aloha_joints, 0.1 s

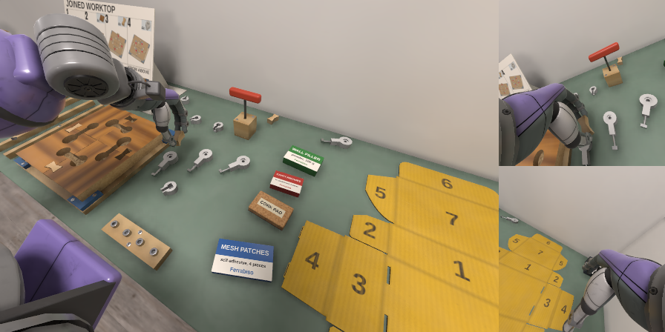R joints 118 117 -38 127 107 -93 26, 277 -417 284, 0 0 -100, 99 -17 0, 96, tips 15 -12 123, 21 106 124, 4 106 125, -13 107 122. L joints 149 98 -109 140 61 -79 65, 403 348 95, 1 -3 -100, -94 -35 0, 31, tips 14 -21 124, 24 -68 125, 6 -67 126, -10 -43 56. Torso joints 353. Base. Head 28 49. Camera 176 37 379, 58 31 -76, 47 -88 0
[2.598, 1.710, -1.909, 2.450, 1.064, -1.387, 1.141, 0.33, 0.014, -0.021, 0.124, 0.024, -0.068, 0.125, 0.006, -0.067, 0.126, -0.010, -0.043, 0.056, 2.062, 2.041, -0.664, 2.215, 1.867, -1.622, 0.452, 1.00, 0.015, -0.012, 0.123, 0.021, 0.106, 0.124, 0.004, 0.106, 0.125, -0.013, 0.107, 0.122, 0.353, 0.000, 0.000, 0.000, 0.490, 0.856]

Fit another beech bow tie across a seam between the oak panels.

[2.577, 1.970, -1.816, 2.371, 1.221, -1.270, 0.651, 0.18, 0.014, -0.034, 0.122, 0.023, -0.062, 0.124, 0.006, -0.060, 0.123, -0.010, -0.042, 0.057, 2.060, 2.040, -0.663, 2.215, 1.865, -1.623, 0.453, 1.00, 0.015, -0.012, 0.123, 0.021, 0.106, 0.124, 0.004, 0.106, 0.125, -0.013, 0.107, 0.122, 0.353, 0.000, 0.000, 0.000, 0.489, 0.856]
